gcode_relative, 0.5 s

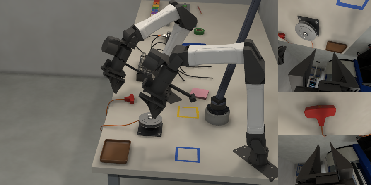R 288 -345 60, 45 -12 -88, 32 95 3, 33. L 320 19 149, 30 -36 -88, 66 75 -8, 54. Camera 1140 1211 1037, -46 -74 -49, -85 53 1

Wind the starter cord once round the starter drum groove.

T1 G91 G1 X1.9 Y-2.7 Z-3.9 A0.0 B0.4 C-3.7 S33.2
T2 G91 G1 X-5.3 Y-5.3 Z-1.1 A2.5 B0.7 C0.1 S54.0
